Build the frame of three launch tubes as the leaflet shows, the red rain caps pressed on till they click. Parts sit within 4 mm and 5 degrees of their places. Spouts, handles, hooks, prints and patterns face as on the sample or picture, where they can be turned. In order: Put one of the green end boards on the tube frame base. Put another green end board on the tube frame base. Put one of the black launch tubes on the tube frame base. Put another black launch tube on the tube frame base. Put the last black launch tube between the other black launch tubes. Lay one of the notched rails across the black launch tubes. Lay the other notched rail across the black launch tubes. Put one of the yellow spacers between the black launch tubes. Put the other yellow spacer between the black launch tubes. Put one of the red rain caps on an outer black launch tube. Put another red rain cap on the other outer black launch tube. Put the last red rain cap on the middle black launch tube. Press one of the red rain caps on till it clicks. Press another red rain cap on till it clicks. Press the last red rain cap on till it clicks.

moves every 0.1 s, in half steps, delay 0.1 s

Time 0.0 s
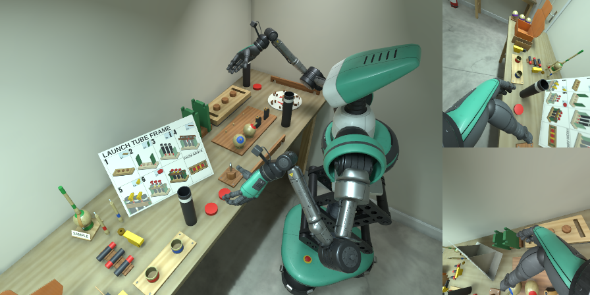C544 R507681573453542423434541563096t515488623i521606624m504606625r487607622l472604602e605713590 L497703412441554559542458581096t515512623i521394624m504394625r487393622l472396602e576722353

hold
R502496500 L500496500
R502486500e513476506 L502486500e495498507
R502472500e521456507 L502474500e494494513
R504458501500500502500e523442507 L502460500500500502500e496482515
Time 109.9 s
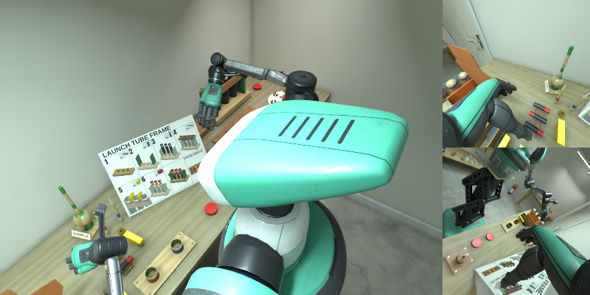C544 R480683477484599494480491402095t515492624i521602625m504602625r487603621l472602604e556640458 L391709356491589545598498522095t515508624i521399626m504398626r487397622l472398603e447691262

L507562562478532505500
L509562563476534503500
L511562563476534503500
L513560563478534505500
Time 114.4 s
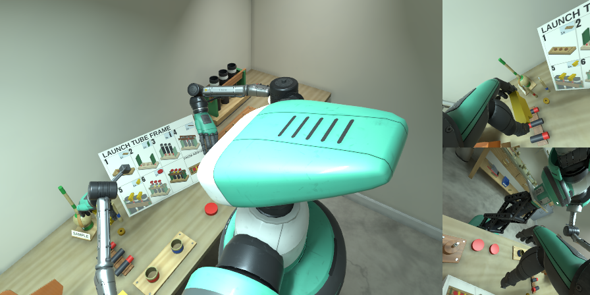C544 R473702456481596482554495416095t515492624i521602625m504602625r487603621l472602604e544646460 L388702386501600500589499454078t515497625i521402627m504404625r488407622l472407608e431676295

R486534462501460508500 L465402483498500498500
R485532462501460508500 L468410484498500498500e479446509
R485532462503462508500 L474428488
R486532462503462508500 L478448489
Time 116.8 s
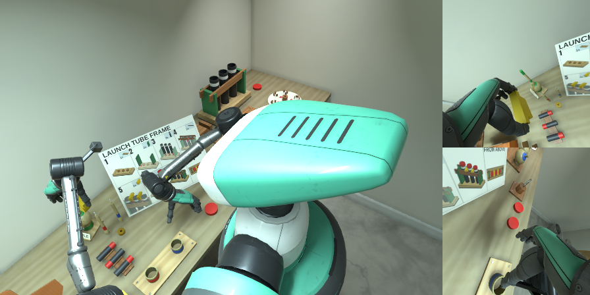C544 R446736403493596474573523564095t515492624i521602625m504602625r487603621l472602604e499664445 L379677382503600498589496454078t515497625i521402627m504404625r488408622l472407608e426662298

R468512448507462509500
R468512448507462507500
R468510448507460507500
R468508448507460507500
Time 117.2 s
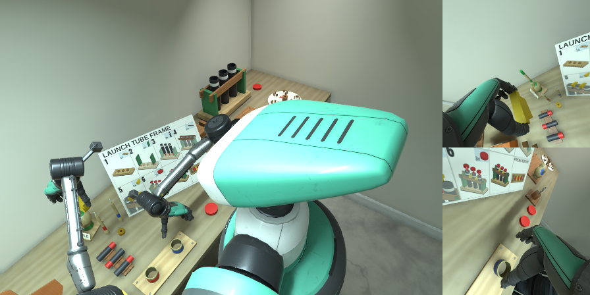C544 R439739393495597477552522583095t515492624i521602625m504602625r487603621l472602604e490666438 L379677382503600498589496454078t515497625i521402627m504404625r488408622l472407608e426662298

R468508448507462507500
R468508448507462505500
R468508446507462505500
R468506446507462505500
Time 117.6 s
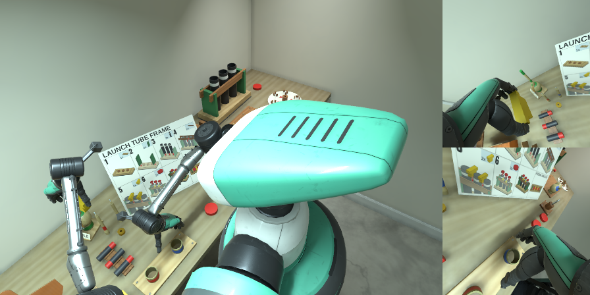C544 R433741382497598481525519595095t515492624i521602625m504602625r487603621l472602604e481666429 L379677382503600498589496454078t515497625i521402627m504404625r488408622l472407608e426662298

R468506444507460505500
R470506444507460505500
R468506444507462505500
R470506444507462505500
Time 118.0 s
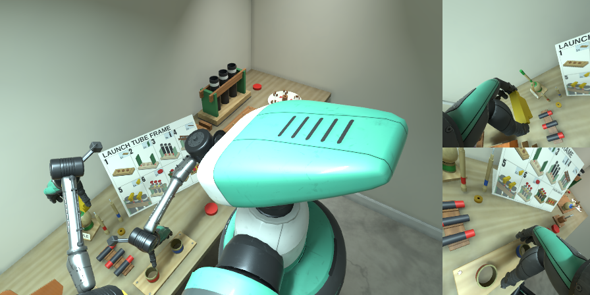C544 R426742370498599485497515599095t515492624i521602625m504602625r487603621l472602604e475665419 L379677382503600498589496454078t515497625i521402627m504404625r488408622l472407608e426662298

R470506444507460505500 Lt501488500m500508500
R470506444507460505500
R468506444506462503500
R468506442506462503500e493518452
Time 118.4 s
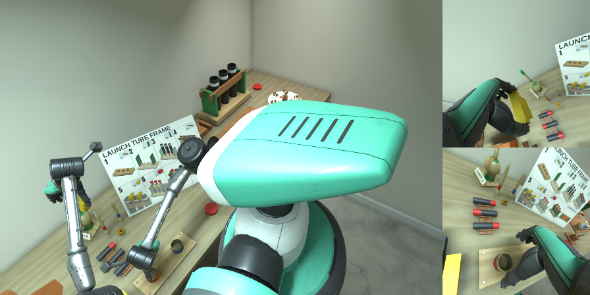C544 R420744359499600490469509595095t515492624i521602625m504602625r487603621l472602604e470664409 L379677382503600498589496454078t515497625i521402627m504404625r488408622l472407608e426662298

R470506442508460503500e502532455
R472506441506460503500e506538459
R470504442506462503500e508534458
R472506445504464501500e509530460
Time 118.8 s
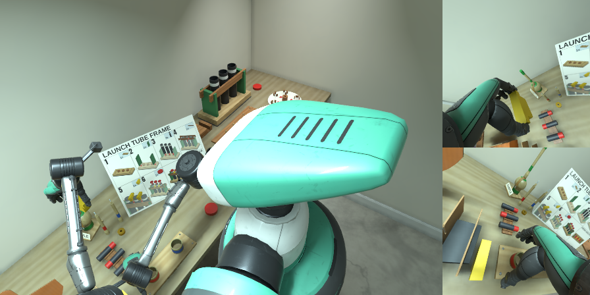C544 R413745347500600496444504583095t515492624i521602625m504602625r487603621l472602604e469669399 L379677382503600498589496454078t515497625i521402627m504404625r488408622l472407608e426662298

R483504464504476501500e507518475
hold
hold
hold
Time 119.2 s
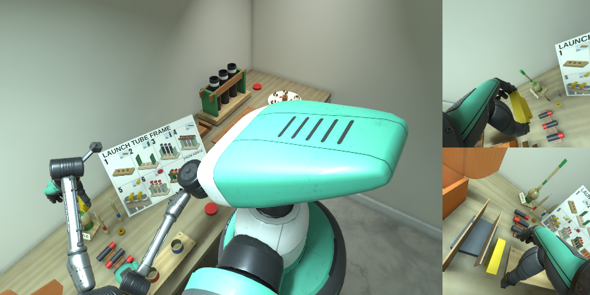C544 R410746341500600498433501574095t515492624i521602625m504602625r487603621l472602604e470673393 L379677382503600498589496454078t515497625i521402627m504404625r488408622l472407608e426662298

hold
hold
R489502479502486500500e504508485
R480504460504474499500e506514469
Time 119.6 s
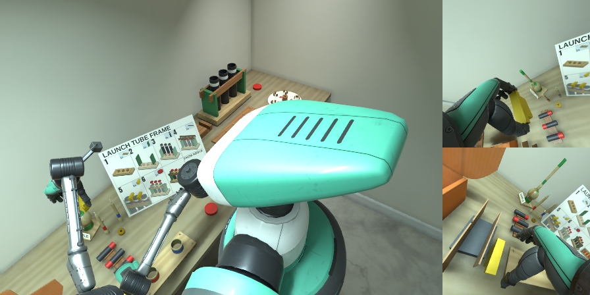C544 R410746341500600498432501574095t515492624i521602625m504602625r487603621l472602604e470673393 L379677382503600498589496454078t515497625i521402627m504404625r488408622l472407608e426662298

R480504456504472499500e505512467
R485504468502480502500e505508477
R492502483500490502500e503506490
hold
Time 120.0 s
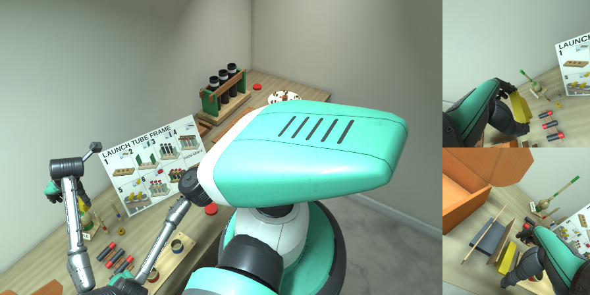C544 R406747334500600501421499561095t515492624i521602625m504602625r487603621l472602604e471675387 L379677382503600498589496454078t515497625i521402627m504404625r488408622l472407608e426662298

hold
R500498500500500500500
hold
R502500500
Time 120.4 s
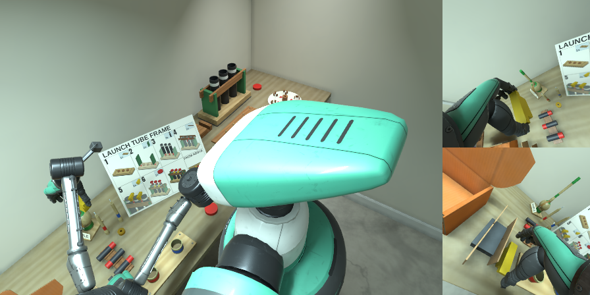C544 R406747333500600501421499561095t515492624i521602625m504602625r487603621l472602604e471675387 L379677382503600498589496454078t515497625i521402627m504404625r488408622l472407608e425662298

hold
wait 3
R500506500
R498516502498500500500e510516497
R498526502e515526494
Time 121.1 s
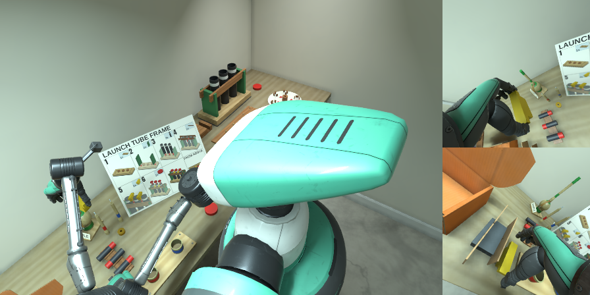C544 R406747334500600501421499561095t515492624i521602625m504602625r487603621l472602604e472676387 L379677382503600498589496454078t515497625i521402627m504404625r488408622l472407608e425662298

R498530502498502500500t500503500i500497500m500497500r500497500l500498501e515522492
R500526500t500508500i500492500m500491500r500491500l500494503
R500518500t500512500i500489500m500488500r500487500l500491504
R500510500t500511500i500490500m500489500r500489500l500492504
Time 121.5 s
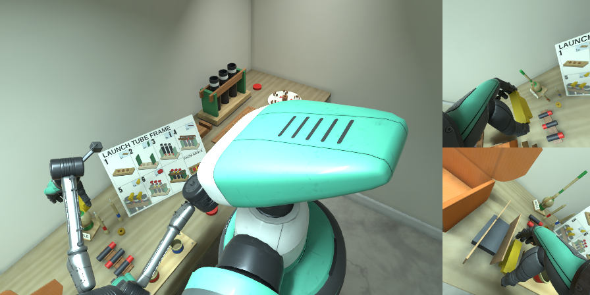C544 R405753334500600499421500561087t515496625i521597626m504598625r487599621l472599605e474680385 L379677382503600498589496454078t515497625i521402627m504404625r488408622l472407608e425662298

Rt500503501i499500500m501500500r500497500l500496502
Rt501509501i500499500m501500500
Rt501515501i500496501m500499500
Ri500494501m500497500
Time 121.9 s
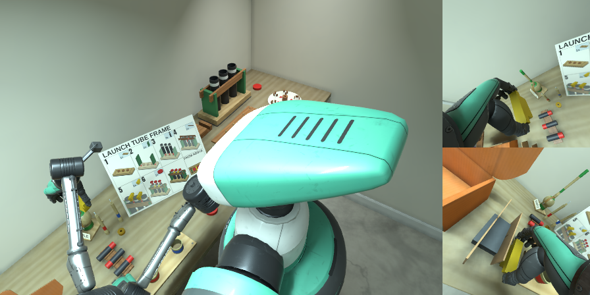C544 R405754334500600499421500561079t515501625i521594625m504594625r487590621l472591608e474680385 L379677382503600498589496454078t515497625i521402627m504404625r488408622l472407608e425662298

Rt500514500i500491501m500494500r500498500l500499500 L498500500
R500492502m500493500 L483498508500498502500t499488500
R503482506500498500500 L466498519503498504500
R509466519500494498500 L457498524503496504500
R515454536499488494500 L459498522503496504500
